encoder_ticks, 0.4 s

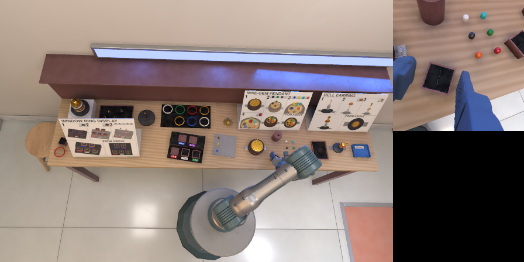R joints 49 45 129 151 29 5, 416 -357 68, 51 -23 -83, -41 -91 0, 57. Torso joints 241. Base. Camera -63 192 1630, 36 0 -93, 12 -99 4
2606,2564,3513,3768,2376,2102,57,241,0,0,2048

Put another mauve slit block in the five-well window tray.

2597,2623,3478,3798,2396,2079,57,241,0,0,2048
